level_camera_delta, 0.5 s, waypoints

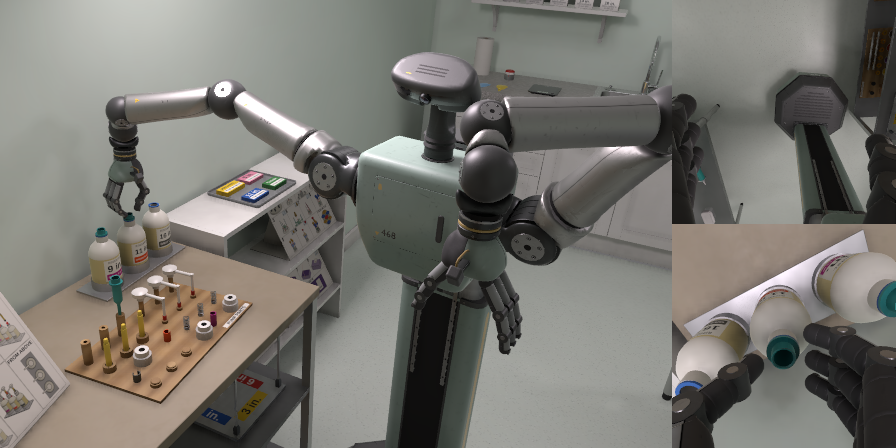R -551 736 1552, -3 100 -3, -71 -4 -70, 32, tips 0 -25 145, 23 24 147, 0 24 147, -23 24 147. L 218 520 758, 0 100 0, -83 0 56, 126, tips 0 76 145, 23 -74 147, 0 -74 147, -23 -74 147. Base. Camera 940, 2 44 90, 100 -5 0

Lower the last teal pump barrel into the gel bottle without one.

R520479408500500500504t500498500i500502500m500502500r500502500 L501500500500500500500 B500500500
